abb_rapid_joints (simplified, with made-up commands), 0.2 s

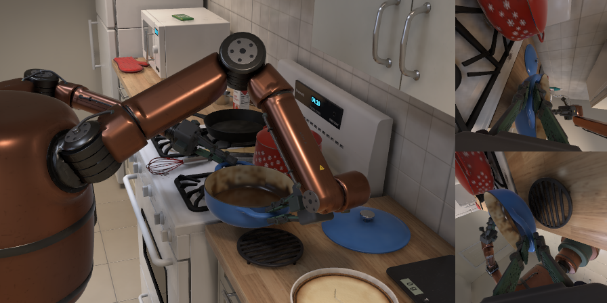R joints 115 57 129 106 62 102 98, 358 -539 1065, 35 72 -59, -44 -43 -79, 14. L joints 86 24 -83 90 104 -10 49, 585 -304 1061, 6 -93 -35, -35 -35 87, 13. Torso joints 437. Camera -757 -950 1758, 82 40 -41, 44 -90 1
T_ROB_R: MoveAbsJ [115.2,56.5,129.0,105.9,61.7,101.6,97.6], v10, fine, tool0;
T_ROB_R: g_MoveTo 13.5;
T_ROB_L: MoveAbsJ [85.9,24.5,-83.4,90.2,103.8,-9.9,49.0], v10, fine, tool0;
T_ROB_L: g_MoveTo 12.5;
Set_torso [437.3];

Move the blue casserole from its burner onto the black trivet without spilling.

T_ROB_R: MoveAbsJ [113.3,65.2,128.7,96.8,57.6,102.7,98.3], v300, fine, tool0;
T_ROB_R: g_MoveTo 0.4;
T_ROB_L: MoveAbsJ [101.0,17.3,-100.2,89.1,114.3,6.6,53.7], v400, fine, tool0;
T_ROB_L: g_MoveTo 0.0;
